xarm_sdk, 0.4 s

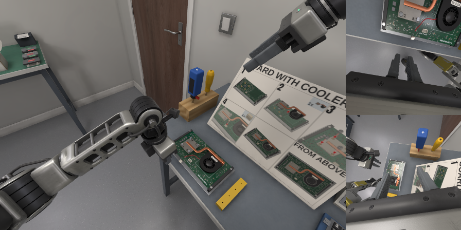R 427 -262 347, 37 44 -82, 77 -64 0, 62. L 368 -33 63, -2 -17 -98, -88 -46 10, 17. Base. Head -10 45. Camera 120 -14 506, 70 -12 -71, -17 -98 0
right.set_servo_cartesian([426.8, -261.9, 346.8, 179.8, -35.0, 50.2])
right.set_gripper_position(478)
left.set_servo_cartesian([368.0, -33.0, 62.5, 174.3, -8.2, -61.7])
left.set_gripper_position(132)
base.move(0.0, 0.0, 0.0)
head.move(-10.0, 45.0)

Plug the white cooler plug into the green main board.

right.set_servo_cartesian([426.8, -261.9, 346.8, 180.0, -35.0, 50.2])
left.set_servo_cartesian([362.2, -69.5, 42.8, 179.8, 0.3, -63.1])
base.move(-0.1, 0.0, 0.0)
head.move(-10.1, 45.0)
